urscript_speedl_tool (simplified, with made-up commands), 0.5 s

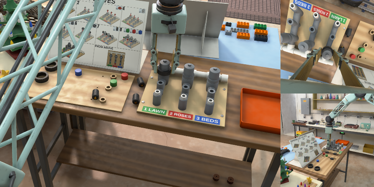R 114 771 1110, 0 100 0, -100 0 3, 53. Base. Camera 1662, 2 63 77, 100 -3 0

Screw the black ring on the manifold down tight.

speedl(in_tool([0.000, 0.000, 0.000, 0.00, 0.00, 0.25]), a=5)
rq_move(162)
set_base([0.000, 0.000, 0.000])
